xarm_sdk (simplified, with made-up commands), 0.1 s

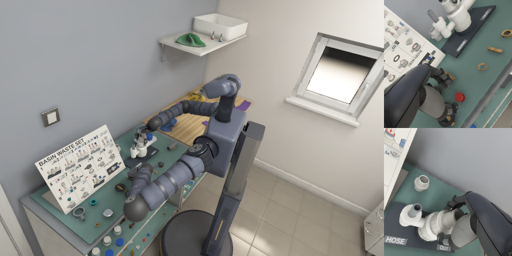R 523 -48 152, -1 0 -100, 92 -38 0, 49, tips 14 15 124, 24 79 125, 6 78 125, -10 43 56, -22 42 51. L 397 189 73, 0 0 -100, -87 50 0, 39, tips 15 -20 124, 24 -74 125, 6 -74 126, -10 -40 66, -21 -39 59. Base. Camera -96 983 1131, 23 -79 -57, -92 -37 14
right.set_servo_cartesian([523.0, -47.7, 152.0, -179.8, 0.2, 67.6])
right.set_gripper_position(434)
right.move_thumb(14.2, 14.7, 124.3)
right.move_index(23.7, 79.1, 125.5)
right.move_middle(5.6, 78.3, 125.2)
right.move_ring(-10.4, 42.9, 56.0)
right.move_little(-22.0, 41.7, 50.6)
left.set_servo_cartesian([397.2, 189.2, 73.3, -179.8, 0.1, -120.1])
left.set_gripper_position(342)
left.move_thumb(15.0, -20.3, 124.1)
left.move_index(23.5, -73.9, 125.2)
left.move_middle(6.5, -73.9, 125.7)
left.move_ring(-9.7, -40.3, 66.0)
left.move_little(-21.3, -39.3, 59.2)
base.move(0.0, 0.0, 0.0)

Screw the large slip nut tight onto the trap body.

right.set_servo_cartesian([523.2, -46.6, 151.8, -179.8, 0.3, 86.1])
right.set_gripper_position(480)
right.move_thumb(15.2, 10.7, 124.3)
right.move_index(23.7, 82.1, 125.5)
right.move_middle(5.6, 80.3, 125.2)
right.move_ring(-10.8, 42.5, 55.6)
right.move_little(-21.5, 41.7, 50.6)
left.set_servo_cartesian([397.1, 189.4, 73.3, -179.8, 0.1, -120.1])
left.set_gripper_position(345)
left.move_thumb(15.1, -20.3, 123.9)
left.move_index(24.2, -73.4, 124.9)
left.move_middle(6.5, -74.0, 125.7)
left.move_ring(-9.8, -40.4, 66.0)
left.move_little(-21.1, -39.3, 59.3)
